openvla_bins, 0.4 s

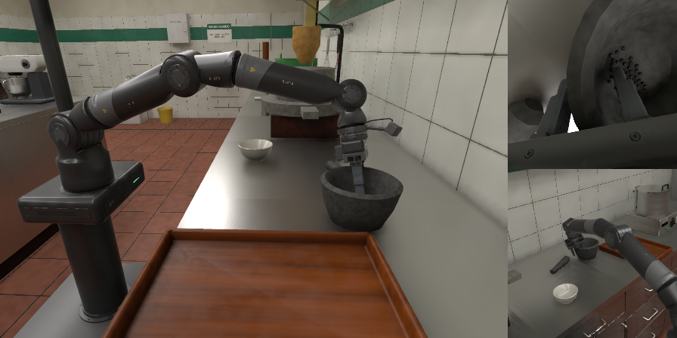R 259 49 710, 16 98 6, -41 12 -91, 46. Camera 1219, -2 -93 -37

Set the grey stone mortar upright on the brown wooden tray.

128 129 128 128 128 128 13
